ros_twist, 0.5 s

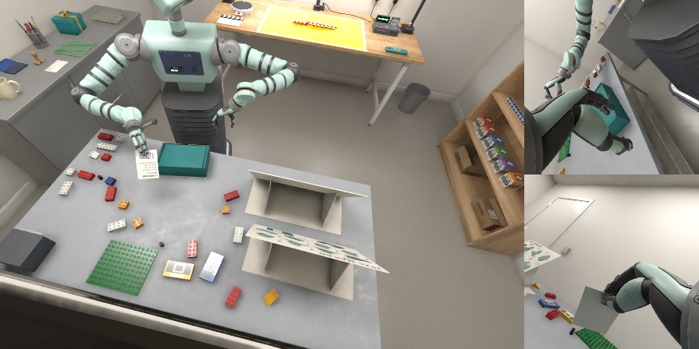R 595 -88 1007, 73 43 -53, 57 5 82, 0, tips 13 35 104, 18 42 105, 4 46 105. L 387 205 955, 14 0 -99, 0 100 0, 56, tips 13 -5 104, 18 -74 105, 3 -74 105. Base. Camera 1210 285 1741, -57 9 -82, 5 100 7

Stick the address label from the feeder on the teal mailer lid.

right_twist: {linear: {x: 0.001, y: 0.004, z: 0.000}, angular: {x: -0.01, y: 0.00, z: 0.00}}
right_gripper: {position: 0.000}
right_thumb: {thumb_x: 0.000, thumb_y: 0.000, thumb_z: 0.000}
right_index: {index_x: 0.000, index_y: 0.000, index_z: 0.000}
right_middle: {middle_x: 0.000, middle_y: 0.000, middle_z: 0.000}
left_twist: {linear: {x: 0.000, y: 0.004, z: -0.001}, angular: {x: 0.00, y: 0.00, z: 0.00}}
left_gripper: {position: 0.057}
left_thumb: {thumb_x: 0.000, thumb_y: 0.000, thumb_z: 0.000}
left_index: {index_x: 0.000, index_y: 0.000, index_z: 0.000}
left_middle: {middle_x: 0.000, middle_y: 0.000, middle_z: 0.000}
cmd_vel: {linear: {x: -0.058, y: 0.241}, angular: {z: -0.436}}
